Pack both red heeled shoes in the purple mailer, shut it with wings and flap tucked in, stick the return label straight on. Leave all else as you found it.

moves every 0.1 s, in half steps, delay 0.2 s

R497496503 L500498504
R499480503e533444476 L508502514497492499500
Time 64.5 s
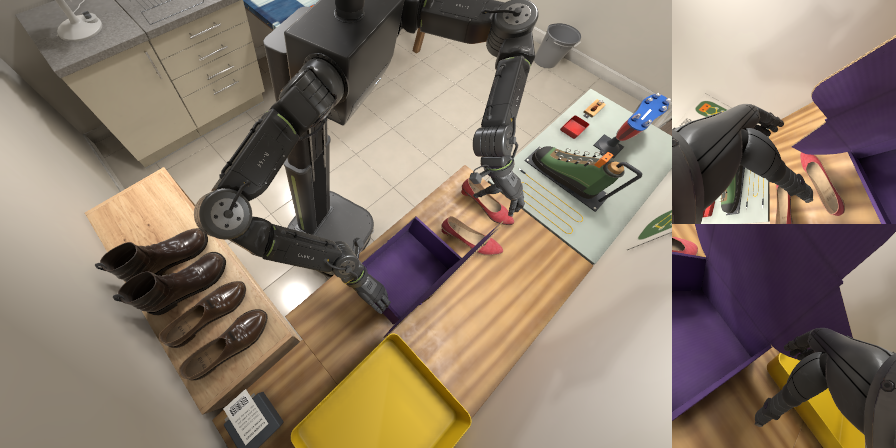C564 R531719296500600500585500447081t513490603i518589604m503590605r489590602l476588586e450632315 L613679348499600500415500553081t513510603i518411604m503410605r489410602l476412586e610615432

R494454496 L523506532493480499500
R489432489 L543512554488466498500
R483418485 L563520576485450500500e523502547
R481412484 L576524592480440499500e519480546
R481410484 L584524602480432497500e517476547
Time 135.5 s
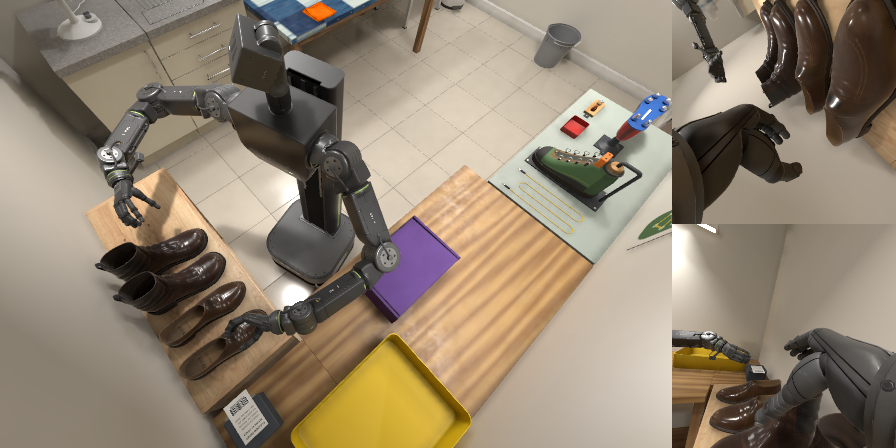C564 R370699349564562455504439421081t513490603i518589604m503589605r489590602l477588585e350696459 L440730260433519428571490430036t513485604i518437606m503436605r490435603l477434592e540720324

L525542417427502447500
L515552434433500441500
L508558449436498437500
L499558466444494434500
L493554481448492435500e467498487
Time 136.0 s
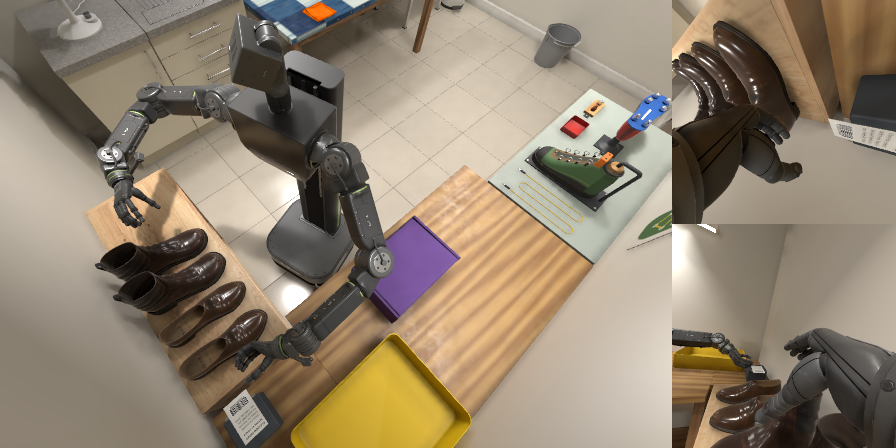C564 R370699349564562455504439421081t513490603i518589604m503589605r489590602l477588585e350696460 L445740242436506424552431450036t513485604i518437606m503436605r490435603l477434592e534716319

L485546495452492439500
L482538503457492446500
L483522505471494464500
L489508504484496483500
hold
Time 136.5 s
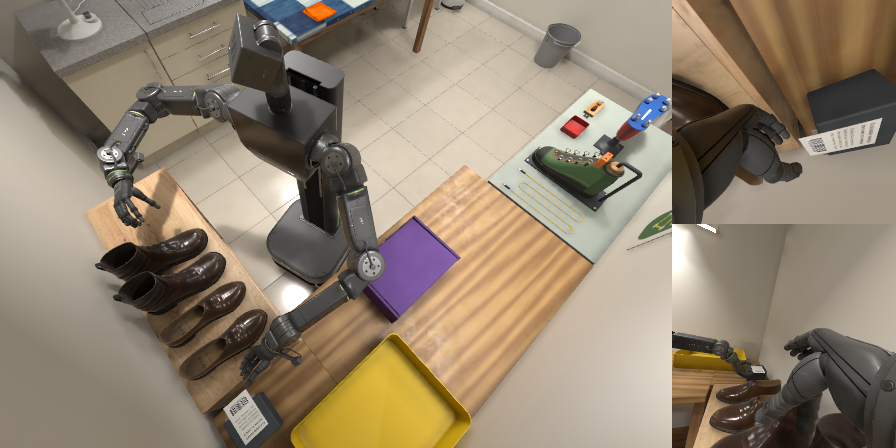C564 R370699350564562455504439421081t513490603i518589604m503589605r489590602l477588585e350696460 L443751240442507418517403480036t513485604i518437606m503436605r490435603l477434592e527718318

hold
hold
hold
hold
L499496503
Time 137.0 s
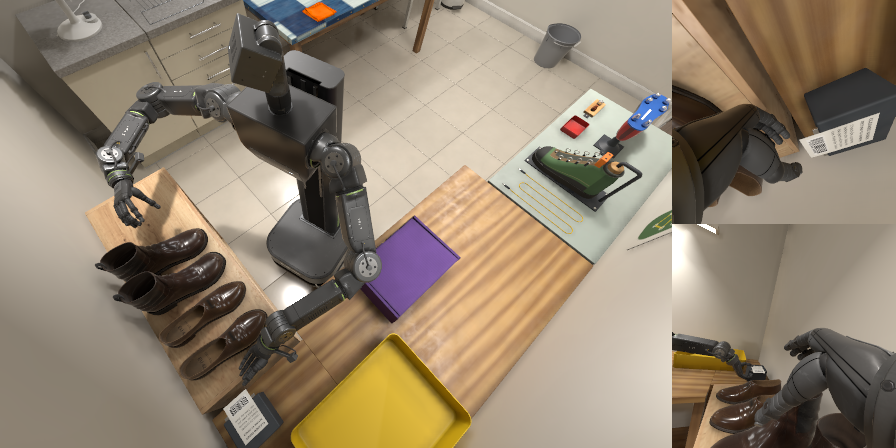C564 R370699350564562455504439421081t513490603i518589604m503589605r489590602l477588585e350696460 L442751240443506418515403483036t513485604i518437606m503436605r490435603l477434592e527718318

L497496503
hold
hold
hold
Rt500502500i500495501m500498500r500498500l500499501 L506504489t500498500i500502500m500501500r500502500l500502500
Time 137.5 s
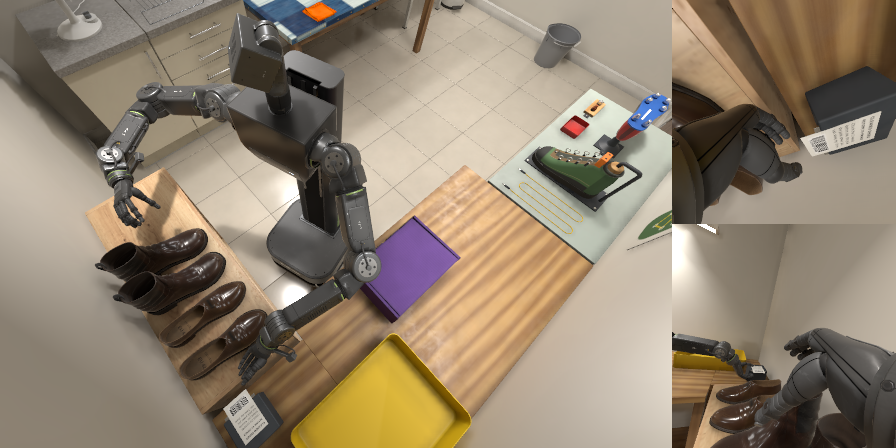C564 R370699350564562455504439421081t513490603i518589604m503589605r489590602l477588585e350696460 L441750240443506418515403483036t513485604i518437606m503436605r490435603l477434592e526718318

Rt500507501i500489501m500492500r500492500l500495503 L508510477t500495500i500506500m500505500r500506500l500505500
Rt500509501i500492501m500488500r500487500l500491505 L500516468l500505500
Rt500508501i500494500m500489500r500489500 L487518462t500496500i500505500m500505500r500505500l500505500
Rt500506500i500496500m500495500r500495500l500494503 L477514458t500499500i500501500m500501500
Rt500502500i500499500m501500500r500498500 L473508455t500495499i500504499m500501500
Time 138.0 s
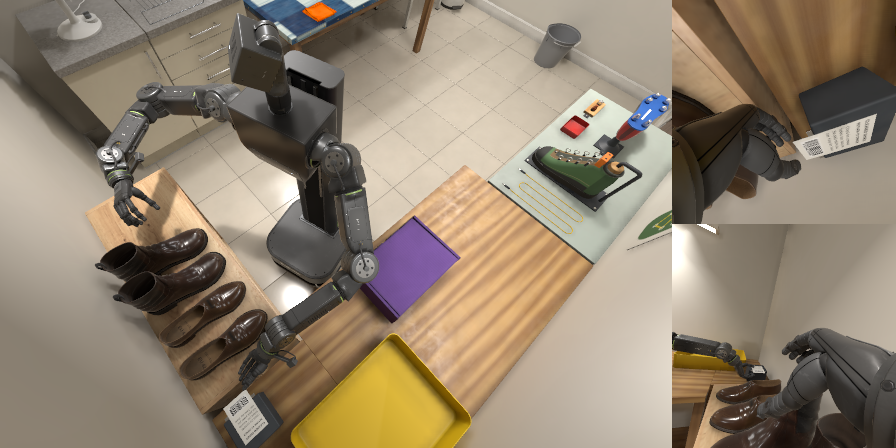C564 R370699349564562455504439421068t513498604i518580605m503578605r489578602l476581590e350696460 L441753235443506418515403483026t513480604i518442606m503441605r490441603l477439592e522718317

Rt500507500i500497500m500499500 L475504460t500499500i500501500m500502500
Rt500502500i500498500 L479502470t500498500i500502500m500501500
Rt500505500i500497500 L489500483t500493498i500503499m500502499
Rt500499500i500499500 Lt500500501i500499500m500501500
hold
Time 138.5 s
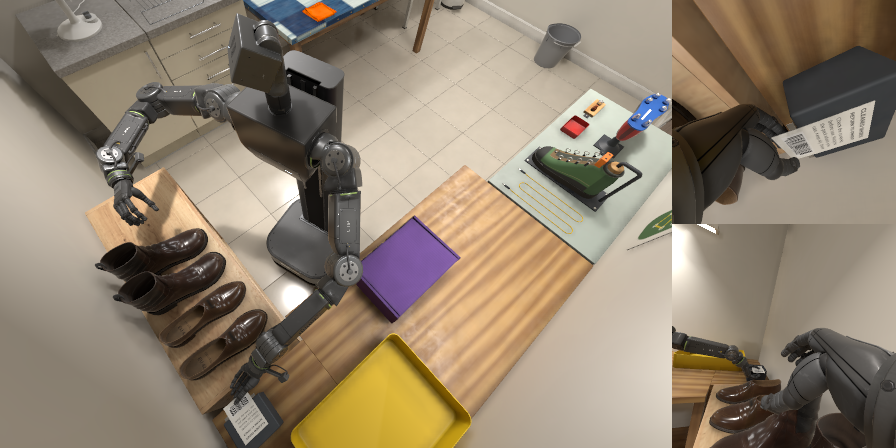C564 R370699349564562455504439421059t513504605i518575605m503576605r489577602l477577591e350696460 L436755227443506418515403483020t513477604i518445605m503443605r490442603l477441592e511715314

Ri500501500 Lt500504501m500500501
hold
hold
hold
hold
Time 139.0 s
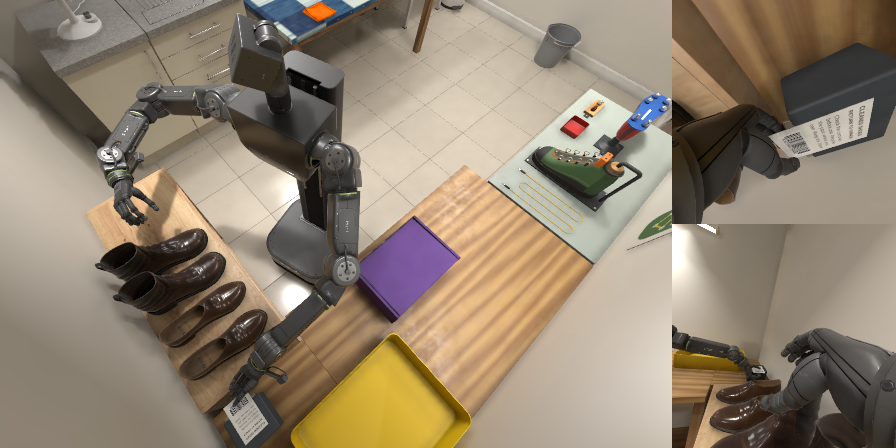C564 R370699350564562455504439421060t513503605i518576605m503576605r489576602l477577591e350696460 L436755226443506418515403483022t513478604i518444605m503444606r490442603l477441592e511715314

R501500504
hold
hold
hold
Lt500497500i500503500m500504500r500504500l500503500
